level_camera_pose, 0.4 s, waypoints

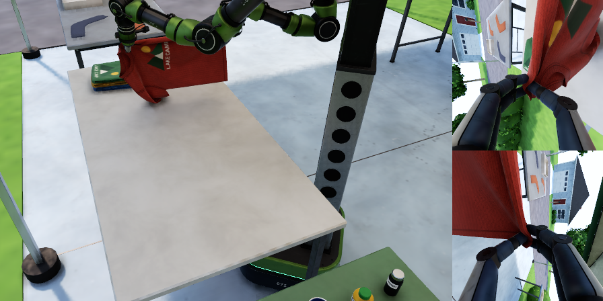R -18 593 1602, -37 36 86, -15 -93 33, 0, tips 0 -8 144, 12 4 146, -12 3 146. L -405 591 1440, -32 57 76, 22 82 -53, 0, tips 0 7 144, 12 -7 146, -12 -7 146. Base. Camera 912, 0 62 78, 100 0 0
R496648651463536586485407533000t500500500i500500500m500500500 L399648610468557576522582447000t500500500i500500500m500500500 B500500500

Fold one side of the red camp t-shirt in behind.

R500655640465543583483410539000t500527483i500476486m500479487 L403655599469561573524579444000t500472482i500523487m500523488
